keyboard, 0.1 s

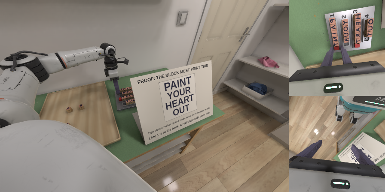R 273 86 62, 0 100 0, -83 0 56, 128. L -181 424 521, 0 100 1, 30 1 -95, 31. Base. Head 34 43. Camera 464, 0 68 74, 100 0 0

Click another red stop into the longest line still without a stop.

-
